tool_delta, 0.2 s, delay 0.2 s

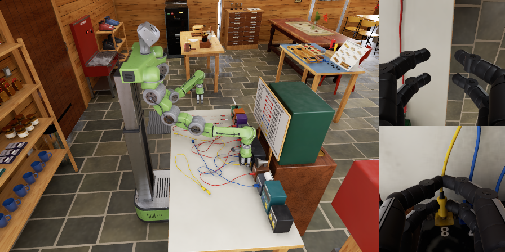R 328 1072 1086, 1 100 1, -3 -1 100, 0, tips 18 -3 145, 18 6 146, -18 11 145, -18 -11 146. L 68 1014 1829, 0 100 0, -5 0 100, 30, tips 18 23 147, 18 -23 147, -18 -23 147, -18 23 147. Base. Camera 1918, -1 57 82, 100 3 0

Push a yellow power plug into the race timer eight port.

R495501501500500500500t500530478i500456462m500456467r500546464 L500500500500500500500t500500501i500500500m500500500r500500500 B500500500
